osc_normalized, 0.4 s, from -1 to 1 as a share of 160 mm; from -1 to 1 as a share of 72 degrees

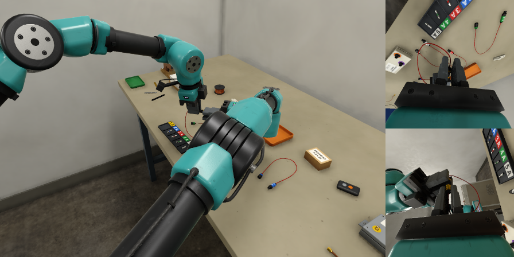R 773 -40 145, -23 97 0, -9 -2 -100, 9. L 773 10 152, 19 1 -98, 96 22 19, 11. Camera 165 -393 600, 67 46 -59, 54 -84 -4

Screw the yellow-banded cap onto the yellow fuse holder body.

[-0.001, 0.001, 0.002, -0.001, 0.008, 0.003, 1.00, 0.000, 0.000, 0.000, 0.000, 0.000, 0.000, 1.00]
